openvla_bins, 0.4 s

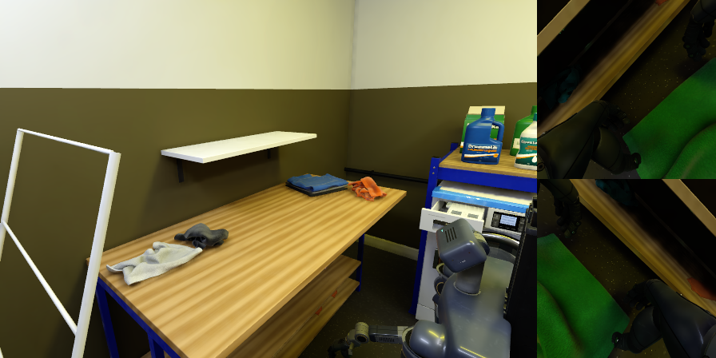R 357 918 1427, 10 97 22, -82 -5 56, 55, tips 15 12 125, 21 81 126, 4 82 125, -13 82 121, -28 85 109. L 192 965 1285, 8 98 21, 58 12 -81, 55, tips 15 -12 124, 21 -82 126, 4 -82 125, -13 -82 122, -27 -84 109. Base. Camera 1354, -3 -96 -28

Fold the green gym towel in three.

126 152 138 122 137 121 146 128 128 128 128 128 128 128 128 128 128 128 128 128 128 128 127 151 139 118 130 122 146 128 128 128 128 128 128 128 128 128 128 128 128 128 128 128 128 128 128
